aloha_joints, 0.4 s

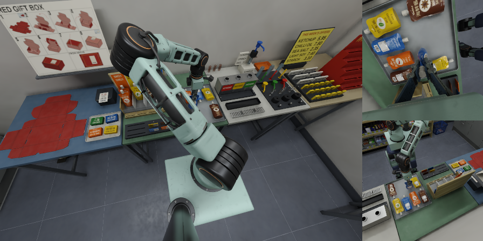R joints -39 60 -65 110 -114 -59 34, 491 -69 135, 0 0 -100, -100 2 0, 11. Torso joints 437. Base. Camera -15 121 757, 49 -10 -87, -20 -98 0
[-0.679, 1.043, -1.143, 1.917, -1.989, -1.033, 0.588, 0.08, 0.437, 0.000, 0.000, 0.000]

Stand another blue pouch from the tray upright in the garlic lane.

[-0.811, 1.003, -1.240, 1.791, -2.096, -1.170, 0.810, 0.08, 0.438, 0.000, 0.000, 0.000]
